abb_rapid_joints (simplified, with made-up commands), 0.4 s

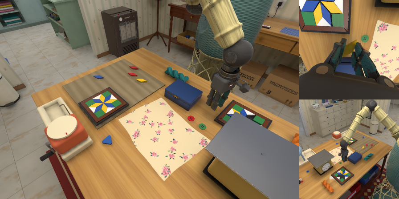R joints 130 10 39 109 -53 -45 12, 668 15 107, 0 0 -100, 79 -61 0, 26. Torso joints 604. Base. Camera 1185 -66 577, -64 -29 -71, -40 92 -1
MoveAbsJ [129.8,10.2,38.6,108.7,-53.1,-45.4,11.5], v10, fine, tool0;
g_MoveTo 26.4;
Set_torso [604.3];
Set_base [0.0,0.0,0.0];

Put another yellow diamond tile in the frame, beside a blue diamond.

MoveAbsJ [125.6,1.7,44.2,102.4,-52.8,-46.4,9.3], v300, fine, tool0;
g_MoveTo 20.7;
Set_torso [602.9];
Set_base [0.2,0.0,0.0];
